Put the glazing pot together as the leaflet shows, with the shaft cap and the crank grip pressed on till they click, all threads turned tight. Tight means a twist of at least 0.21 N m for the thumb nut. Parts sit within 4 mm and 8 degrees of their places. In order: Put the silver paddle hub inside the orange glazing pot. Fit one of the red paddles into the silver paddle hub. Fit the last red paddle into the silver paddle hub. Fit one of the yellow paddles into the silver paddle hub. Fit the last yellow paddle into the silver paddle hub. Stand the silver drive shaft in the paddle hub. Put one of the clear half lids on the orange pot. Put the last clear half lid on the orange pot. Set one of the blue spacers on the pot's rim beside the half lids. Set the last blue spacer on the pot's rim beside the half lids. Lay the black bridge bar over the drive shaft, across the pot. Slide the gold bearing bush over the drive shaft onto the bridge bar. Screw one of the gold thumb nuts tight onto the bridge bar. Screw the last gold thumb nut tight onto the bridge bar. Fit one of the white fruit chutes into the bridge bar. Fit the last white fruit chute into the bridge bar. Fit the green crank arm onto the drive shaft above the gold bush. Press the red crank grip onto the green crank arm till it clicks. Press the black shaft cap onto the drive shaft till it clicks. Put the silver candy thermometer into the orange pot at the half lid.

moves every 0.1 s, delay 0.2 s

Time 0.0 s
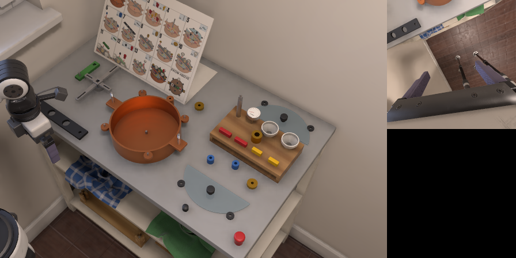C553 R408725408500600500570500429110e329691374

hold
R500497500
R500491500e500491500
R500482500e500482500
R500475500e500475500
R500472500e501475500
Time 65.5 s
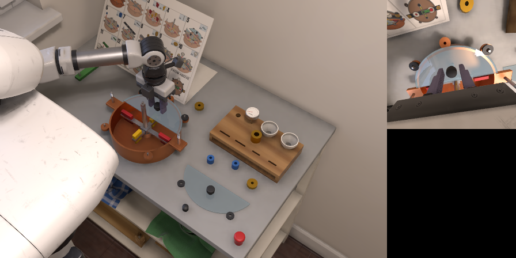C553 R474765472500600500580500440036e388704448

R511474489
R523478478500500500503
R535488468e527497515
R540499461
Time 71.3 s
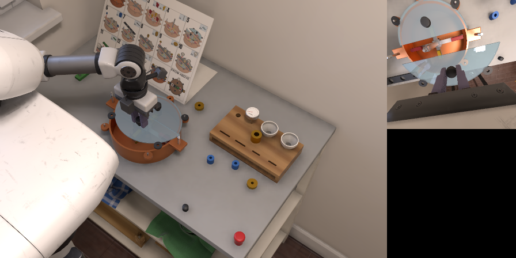C553 R461747444501600500580499440022e371701435

R492527506
R497519502
R500509500
R500503500
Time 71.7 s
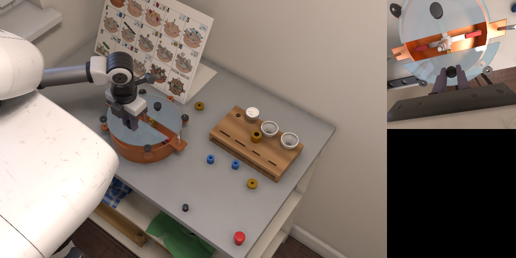C553 R456759448500600500580500440022e367707431

R500500500
hold
hold
hold
hold
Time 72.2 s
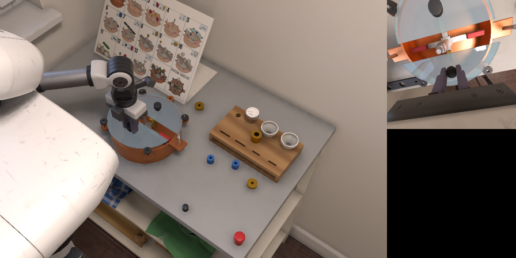C553 R456760448500600500580500440022e367707431

R500501500
R500504500
R500506500499500501500
R500508500
R500510500500500500500
R500510499
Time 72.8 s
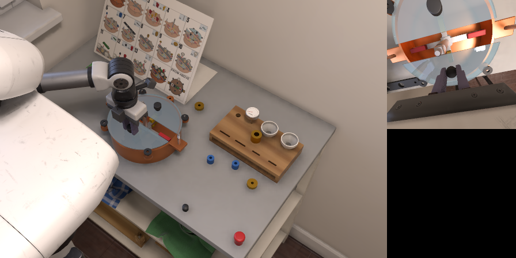C553 R456762448500600500580500440022e368708431

R500506500
R500502500
hold
hold
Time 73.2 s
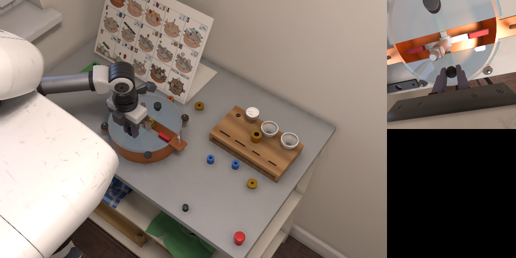C553 R456765448500600500580500440022e368709431

R500501500500500500514
hold
hold
hold
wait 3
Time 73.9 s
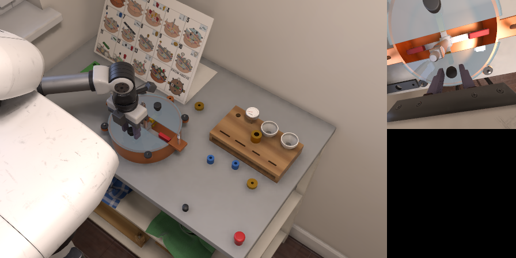C553 R456765448500600500580500440036e368709431

hold
R500489500
R503479499
R515472496e514490515
R529473493e525489526
R544480490e541490537
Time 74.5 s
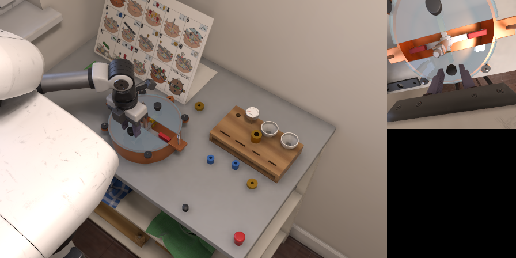C553 R457760448500600500580500440036e369706433

R553488488
R558493487
R559494487
R558499487
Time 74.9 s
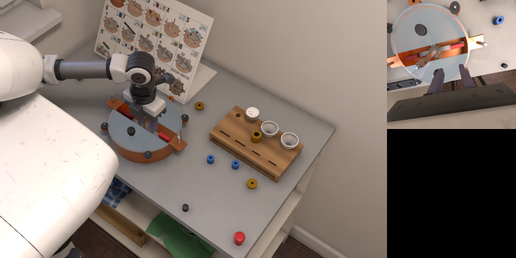C553 R475752444500600500580500440036e389702448

R557503487
R554510488
R548517489
R538525491
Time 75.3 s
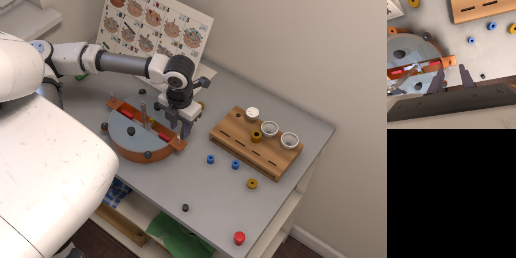C553 R498752439499600500580500440036e414700459

R528530493e530519503
R518535496
R511536498
R505531499
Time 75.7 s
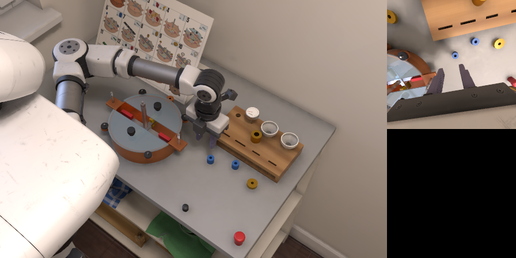C553 R513764435500600500580500440036e427706460

R502521500
R500510500
R499503500
hold
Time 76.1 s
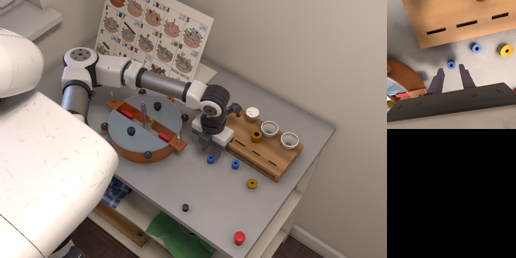C553 R515774435500600500580500440036e429711460

hold
R500500500
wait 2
R500505500
R500511500
R500516500500499500500
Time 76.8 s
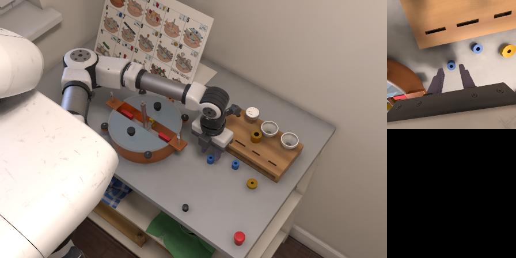C553 R515774435500600500580500440036e428711460

R500518500
R500516500
R500511500
R500505500
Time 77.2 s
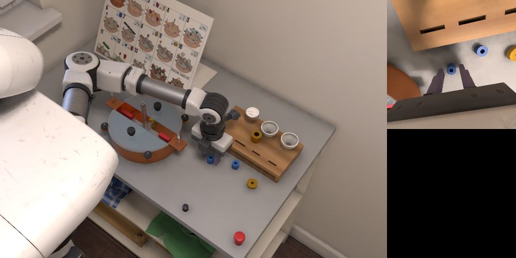C553 R515781435500600500580500440036e428714460

hold
hold
R500500500500500500464
hold
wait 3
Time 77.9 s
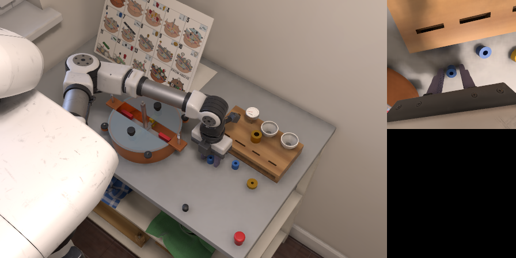C553 R515782435500600500580500440036e429715460

hold
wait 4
R500492500
R500482501
R498467501e497487502
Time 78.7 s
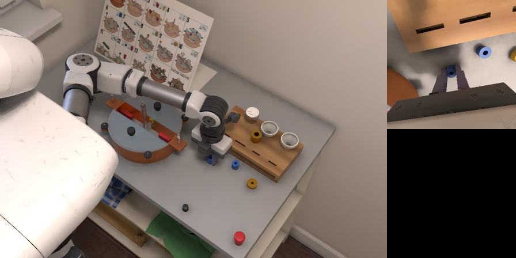C553 R515782435500600500580500440021e429714460

R494457501
R487452502
R480453504
R469461506
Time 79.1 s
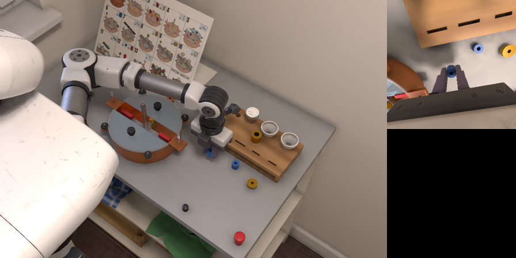C553 R513768436500600500580500440021e426707460

R461470508
R460480509e457493491
R464487507e462497490
R475497505e474501492
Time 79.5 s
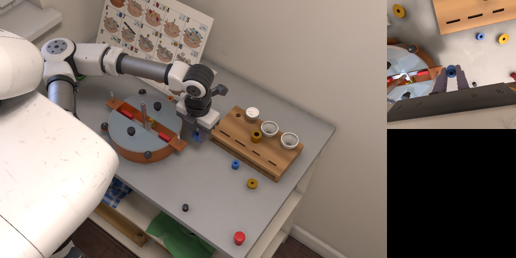C553 R500754438500600500580500440021e410700458

R486503503e486502495
R496505501
R499502500
hold
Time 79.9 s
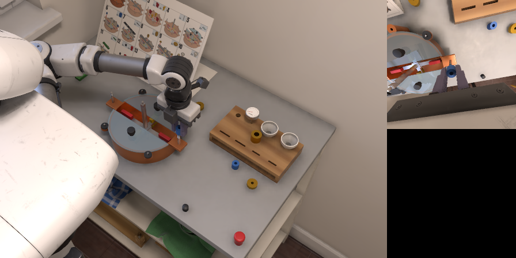C553 R491752440500600500580500440021e403701455

hold
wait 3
R500502500
R500503501
R500505501
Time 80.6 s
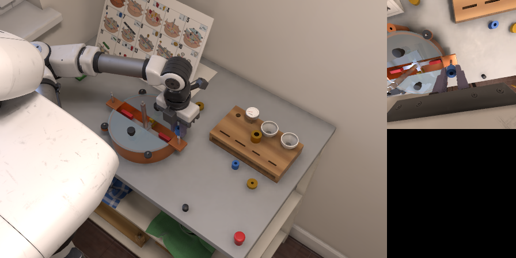C553 R491753440500600500580500440021e403701455

R500505500
R500505500
R500505500
R500509501498501502500
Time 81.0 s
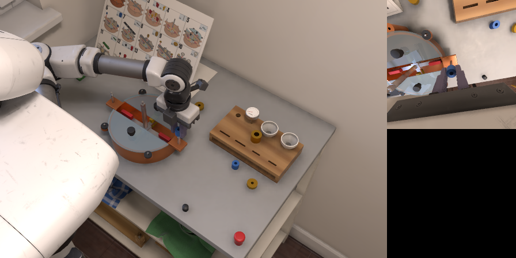C553 R491755440500600500580500440021e403702455

R501512501495501504500
R501511501
R501506500
R500503500
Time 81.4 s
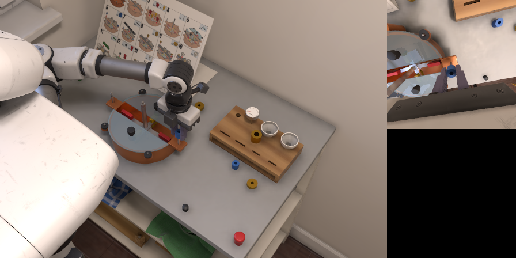C553 R491759440496600495580500440021e405704456

R500502500
R499501499
R499501499501499499500
hold
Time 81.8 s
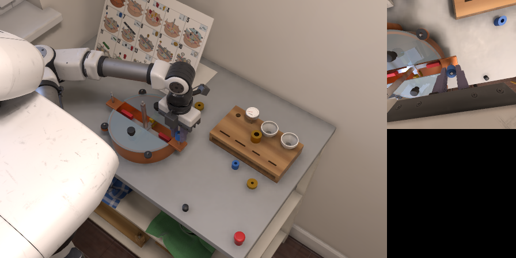C553 R491760440496600496580500440021e404704456

hold
hold
R500507499502501499500
R500513500504501497500
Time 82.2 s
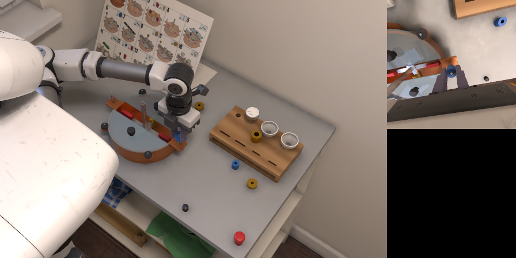C553 R491760440498600497580500440021e404704455

R500517500
R500516500
R500510500
hold
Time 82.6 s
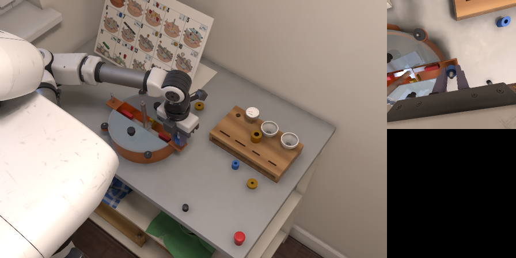C553 R491765440500600500580500440021e402707455

hold
R500501500500500500513
hold
hold
hold
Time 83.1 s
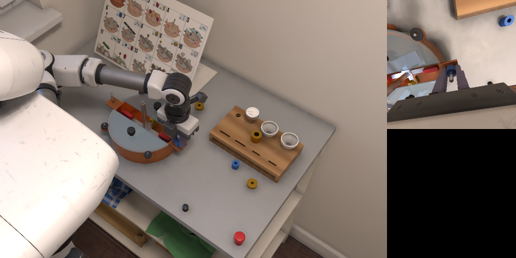C553 R491766440500600500580500440033e402707455

hold
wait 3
R501490500
R502479499
R507467495e509486504
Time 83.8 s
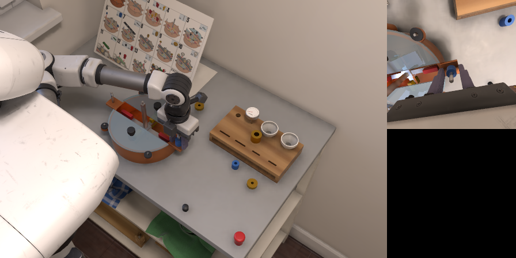C553 R491765440500600500580500440034e402707455

R514465489500500500503
R526480480
R537502473
R546517474
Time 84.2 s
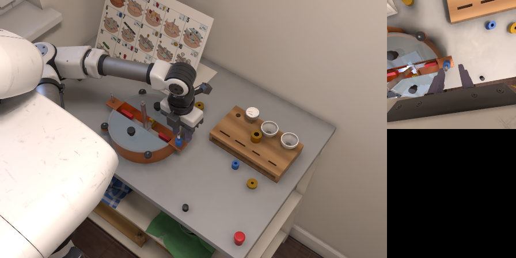C553 R498754434500600500580500440034e410701457

R549523480
R551525490
R551525499e550516500
R548526506
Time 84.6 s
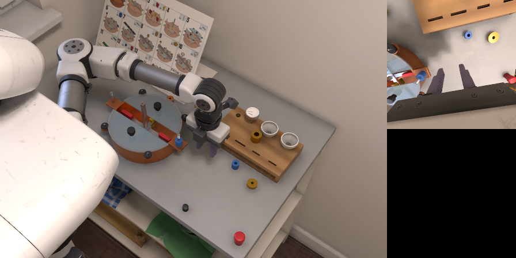C553 R516762428500600500580500440037e433704461

R540526508
R526522506
R513516504
R505509502
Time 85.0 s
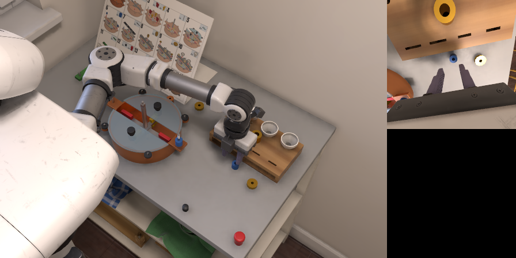C553 R532772430499600500580500440037e447710460

hold
hold
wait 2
R500505500
R500511501
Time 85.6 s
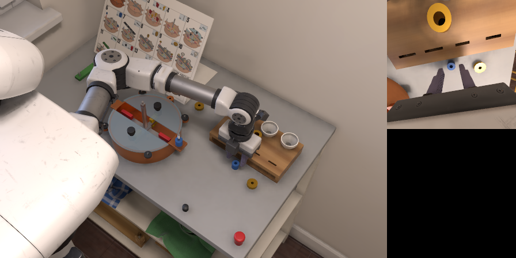C553 R533774430500600500580500440037e448711459

R500516500
R500518500
R500516500
R500511500
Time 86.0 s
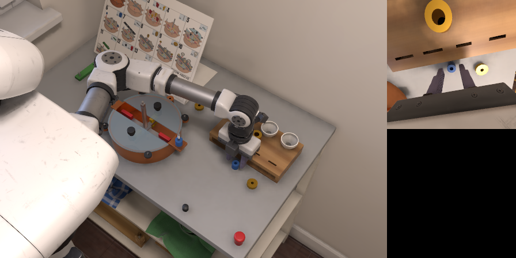C553 R533778430500600500580500440037e448713459

R500506500
R500502500
hold
R500499500500500500463
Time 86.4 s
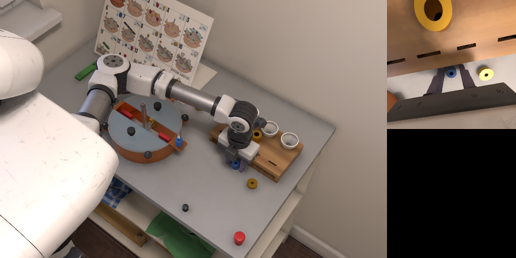C553 R533783431500600500580500440037e448715459

hold
hold
hold
hold
hold
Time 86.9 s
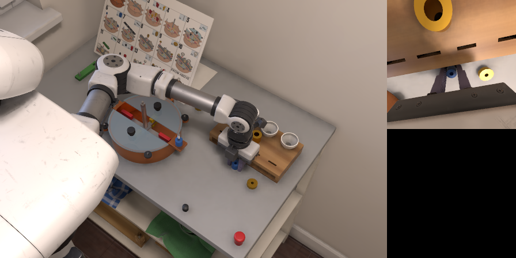C553 R533782431500600500580500440021e448714459

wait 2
R499491501
R497480503
R487469511
R475466520e470483505
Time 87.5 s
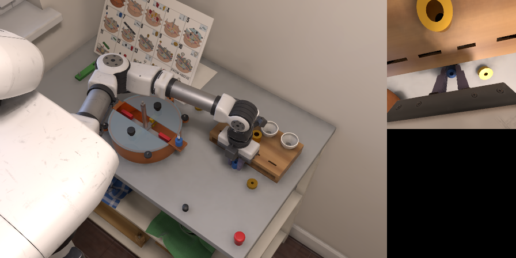C553 R532777431500600500580500440021e448712459

R464469528e458486504
R460475532e451488502
R457481534e449489499
R456485534e450490496
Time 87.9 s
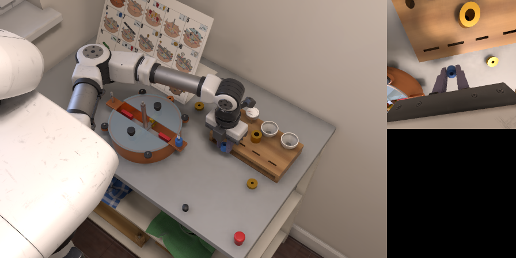C553 R518765443501600500580500440021e432707461

R455487534e451492493
R455487533e451494490
R453487531
R452487529
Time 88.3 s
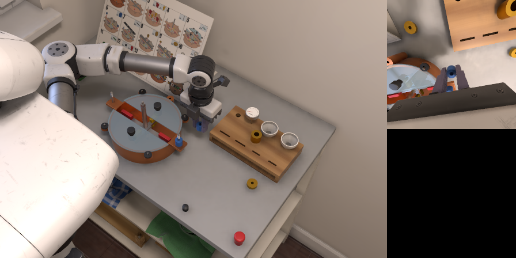C553 R502761454500600500580500440021e412703458

R451488527
R450487525
R449487523
R448486521e458496475
